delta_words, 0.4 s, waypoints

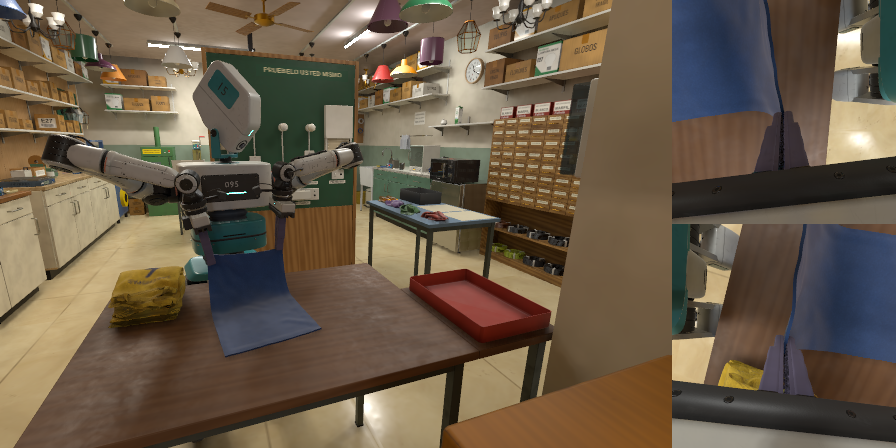R -396 364 996, 11 98 16, 48 9 -87, 3. L -197 349 1103, -10 99 5, -48 -9 87, 3. Base. Camera 1306, 0 24 97, 100 0 0

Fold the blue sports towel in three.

R right 6 down 10 near 18 tipaway 5 cw 1 tipleft 2 close 1 L right 10 down 6 near 23 tipaway 4 tipleft 2 open 1 B500500500
